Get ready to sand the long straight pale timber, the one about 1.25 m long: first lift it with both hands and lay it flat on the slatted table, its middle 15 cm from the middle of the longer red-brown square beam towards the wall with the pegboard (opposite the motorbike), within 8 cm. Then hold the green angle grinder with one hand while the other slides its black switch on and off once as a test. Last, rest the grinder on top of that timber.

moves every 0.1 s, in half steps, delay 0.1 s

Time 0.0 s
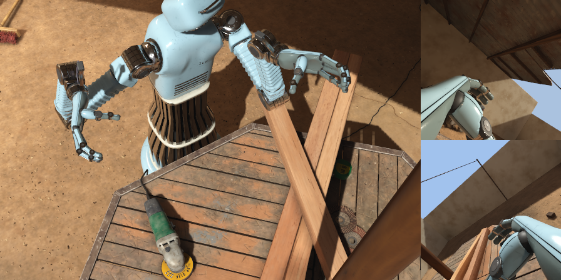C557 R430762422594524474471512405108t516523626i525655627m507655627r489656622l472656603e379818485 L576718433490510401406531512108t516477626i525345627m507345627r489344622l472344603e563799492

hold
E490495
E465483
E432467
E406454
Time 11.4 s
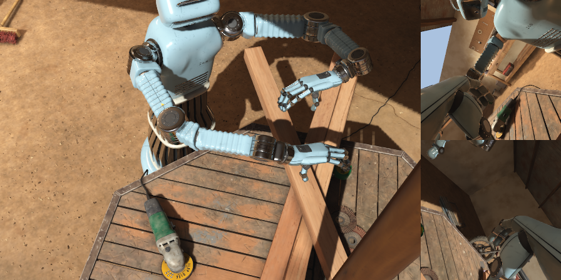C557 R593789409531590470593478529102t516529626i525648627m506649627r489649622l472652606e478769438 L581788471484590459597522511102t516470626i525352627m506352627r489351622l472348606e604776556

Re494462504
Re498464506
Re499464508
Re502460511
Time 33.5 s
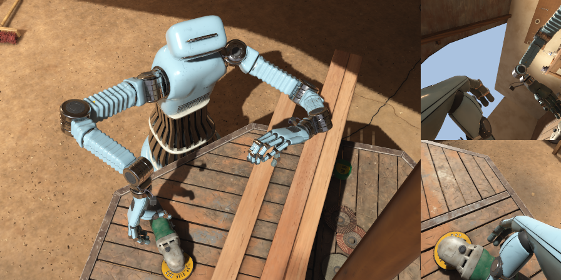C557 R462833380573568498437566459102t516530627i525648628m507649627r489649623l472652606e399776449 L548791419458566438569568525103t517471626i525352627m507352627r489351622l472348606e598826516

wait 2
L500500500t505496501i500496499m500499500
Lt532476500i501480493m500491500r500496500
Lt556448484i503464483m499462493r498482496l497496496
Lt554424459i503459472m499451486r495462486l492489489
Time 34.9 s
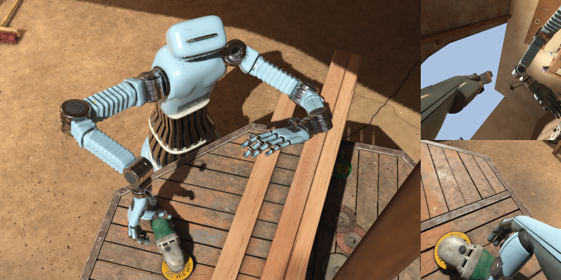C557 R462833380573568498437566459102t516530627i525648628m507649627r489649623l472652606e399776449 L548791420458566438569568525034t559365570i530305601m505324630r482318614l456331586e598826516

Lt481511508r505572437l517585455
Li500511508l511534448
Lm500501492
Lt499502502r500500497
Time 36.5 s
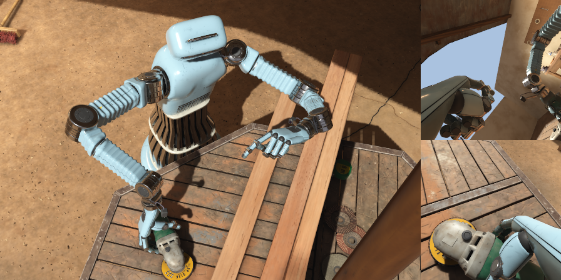C557 R469853379573568498438566457102t516530627i525648628m507649627r489647622l472652606e405776444 L548791420458566437569568525000t535381586i532333627m506438569r491442563l478443557e598826516

R510516502t500506500i500496500m500494501r499495500l500495500
Ri500496500m500494501r499494501l500496500 L500500500
Ri500496500m500495500r499494501l500495500
Ri500495500m500495500r499494501l500496500
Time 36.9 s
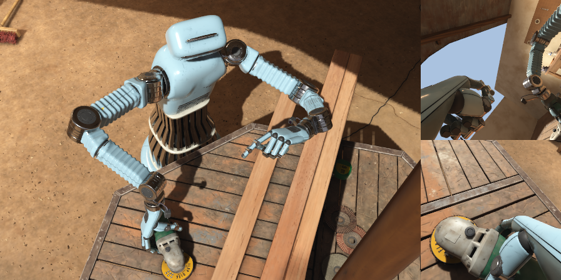C557 R470855379572569498437565457092t516534629i525643628m507641627r490640622l473645607e407776442 L548791420458566438569568525000t535381586i532333627m506438569r491442563l478443557e598826516

R499504502t500499500i500495500m500495500r499495500l500496499
Ri500501500m500495500r500495500l500496500
Ri500501500m500495500r500495500l500496500 L498500499
Rm500495500r500495500l500495500
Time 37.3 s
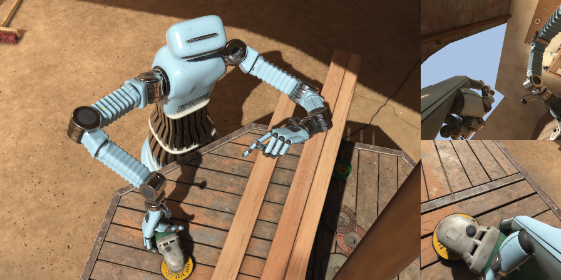C557 R471855379573568499438566457090t516530627i525640627m507635627r489633622l473639606e407776442 L548791420458566437569568525000t535381586i532333627m506438569r491442563l478443557e598826517

Rm500495500r500499500
Rm500495500r500501500l500501500
Rt500506501i500497501m499500500r500501500l499500500 L500500500
Rt500513502i500492502m500498500r500499500l500499500
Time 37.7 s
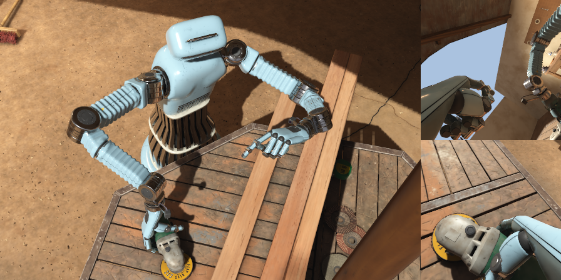C557 R471855379573568499438566458089t516530628i525641627m507630627r489630623l473635606e406777442 L548791420458566438569568525000t535381586i532333627m506438569r491442563l478443557e598826517

Rt500520503i499487502m500495500r500497500l500499500
Rt500520502i499488501m500492499r500496500l500498501
Rt500518501i499489501l500497501
Ri500489501m500491499r500495500
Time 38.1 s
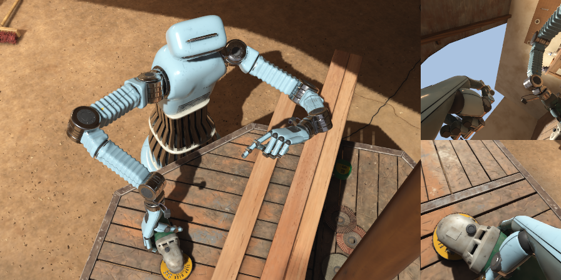C557 R471855379573568498438566457080t516537630i524637628m507631627r489631622l472636606e406777443 L548791420458566438569568525000t535381586i532333627m506438569r491442563l478443557e598826516

Rt500516500
hold
Rm500492499
hold
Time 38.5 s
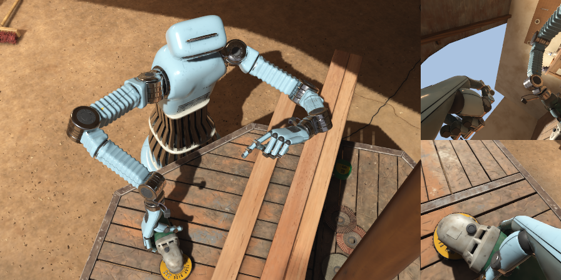C557 R471855379573568498438566457084t516533627i524637628m507631627r488631622l472636606e406777443 L548791420458566438569568525000t535381586i532333627m506438569r491442563l478443557e598826516

hold
R500496500
R500488500
R500476500
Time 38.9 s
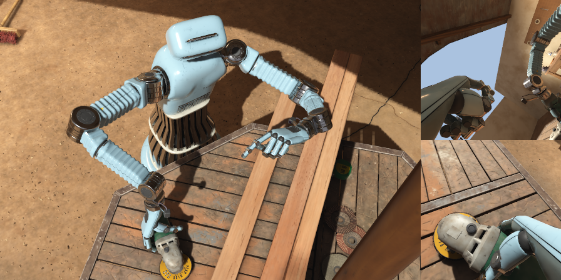C557 R471855379573568499438566457084t516533627i524638628m507631627r488631622l472636606e406777443 L548791420458566438569568525000t535381586i532333627m506438569r491442563l478443557e598826516

R500462500
R502458501t500518502m500491500r500497500l501497501
R502466501
R496472501
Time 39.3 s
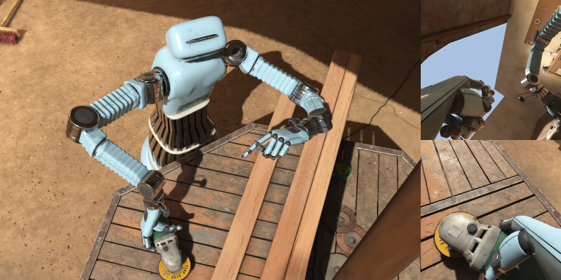C557 R471851379574568499438566458084t517535627i524639627m506633627r488632622l472638605e405776444 L548791419458566438569568525000t535381586i532333627m506438569r491442563l478443557e598826516

R496478501
hold
hold
hold
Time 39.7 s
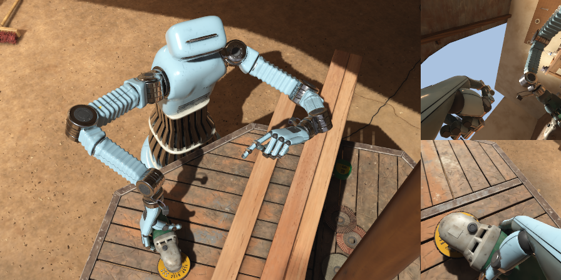C557 R471848379574567498438566458083t516537628i524640627m506633628r488633622l472638605e405776444 L548791419458566438569568525000t535381586i532333627m506438569r491442563l478443557e598826516

hold
R498488506501500504500
R498486506
hold
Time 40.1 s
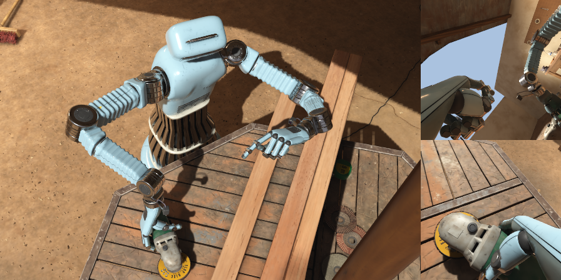C557 R471848379573568498438566458083t516537628i524640627m506633628r488633622l472638605e405776444 L548791419458566438569568525000t535381586i532333627m506438569r491442563l478443557e598826516

hold
hold
hold
hold
R499484504502500501500
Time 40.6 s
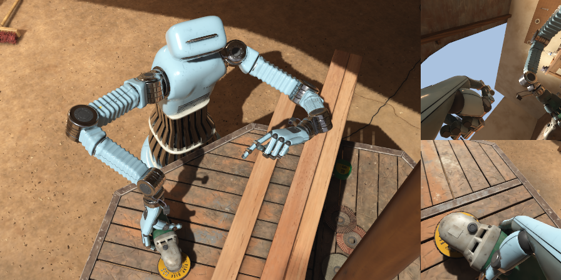C557 R471848379573568498438566458083t516537628i524640627m506633628r488633622l472638605e405776444 L548791419458566438569568525000t535381586i532333627m506438569r491442563l478443557e598826516

R501478504503500499500
R505466504504498495500
R509454505505496493500
R515442505506496489500
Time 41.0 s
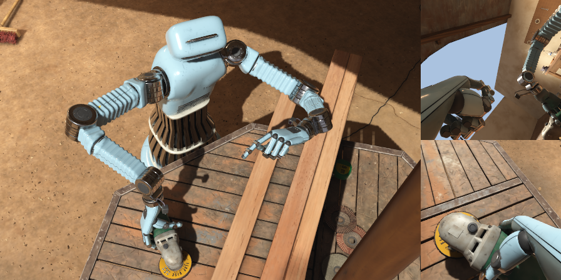C557 R472844379576565500441569458083t516537628i524640627m506633628r488633622l472639605e404776445 L548792419458566438569568525000t535381586i532333627m506438569r491442563l478443557e598826516

R521436508507496488500
R527430508505496485500
R535430510506496483500
R540430513508496484500e511482500 L497498503
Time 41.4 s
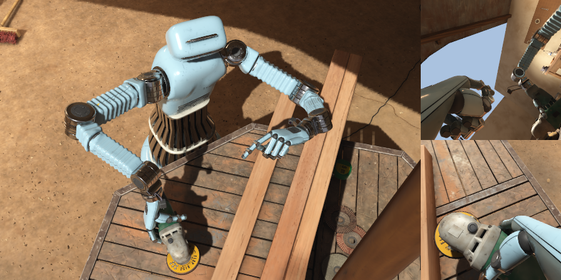C557 R478832381583556505451577460083t516537628i524640627m506633628r488634622l472639605e403775446 L548792419458566438569568525000t535381586i532333627m506438569r491442563l478443557e598826516

R545430512507496486500e517482495 L491500501
R547428511505496485500e519482494 L482504498
R548432513507496486500e519482494 L470510493
R548430513508496484500e519484494 L460516487
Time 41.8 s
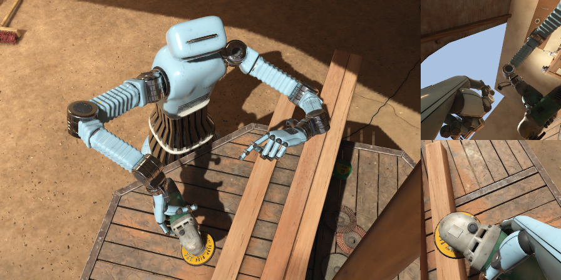C557 R488818383589544510463585463083t516537628i524640627m506633628r488634622l472639605e406772445 L545793418458566438569568525000t535381586i532333627m506438569r491442563l478443557e598826516

R546432513508496484500e521482495 L450520486
R545432510505496485500e521484495 L445522482
R545434512505496487500e521484495 L445520482
R538442512506496489500e520484497 L452516487
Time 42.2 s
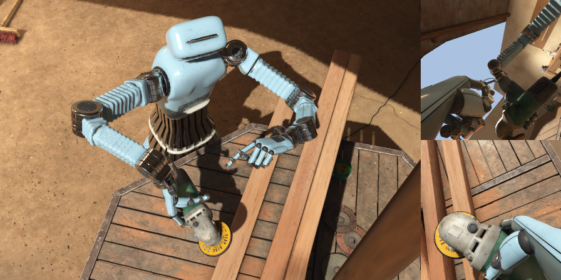C557 R499805385594531515475591466083t516538628i524641627m506633628r488634622l472639604e411768443 L534798414458566438569568525000t535381586i532333627m506438569r491442563l478443557e595829512

R530452511505498491500e515488499 L463512491
R519466507505498493500e511492500 L476508496
R511476506e506496500 L485504499
R505484504500500500500e504496501
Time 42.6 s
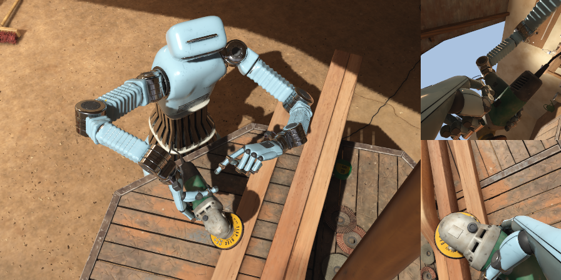C557 R506797386596524517483593468083t516538628i524641627m506633628r488634622l472640604e414766442 L527801411458566438569568525000t535381586i532333627m506438569r491442563l478443557e592830509

Re499498502
R499490504
L498496506
hold
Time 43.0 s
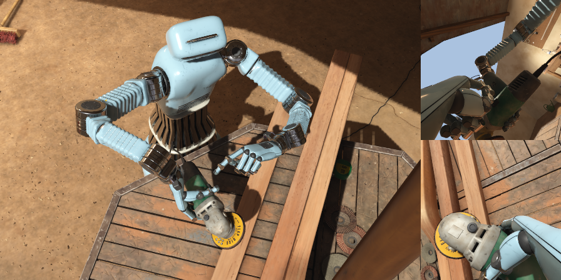C557 R506796386596523517483593468083t516538628i524641627m506633628r488634622l472640604e415766442 L526801411458566438569568525000t535381586i532333627m506438569r491442563l478443557e592830509

hold
hold
L501496504
hold
L500496506
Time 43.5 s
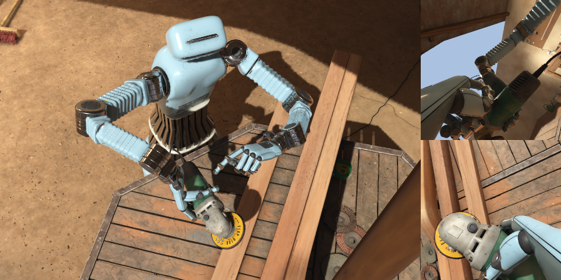C557 R506796386596523517483593468083t516538628i524641627m506633628r488634622l472640604e415766442 L526801411458566438569568525000t535381586i532333627m506438569r491442563l478443557e592830509

hold
hold
hold
L492502499
L485508495
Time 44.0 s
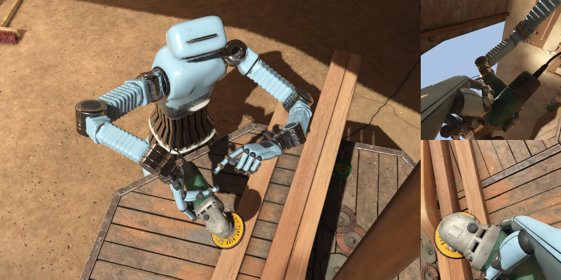C557 R506796386596523517483593468083t516538628i524641627m506633628r488634622l472640604e415766442 L526801411458566438569568525000t535381586i532333627m506438569r491442563l478443557e592830509

L478514490
L475518487
L479514488
L488506491
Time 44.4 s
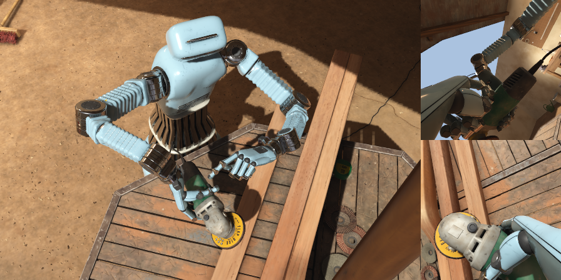C557 R506796386596523517483593468083t516538628i524641627m506633628r488634622l472640604e415766442 L521804408458566438569568525000t535381586i532333627m506438569r491442563l478443557e590832506

L498498493
L506494489
L507492488
L507494488
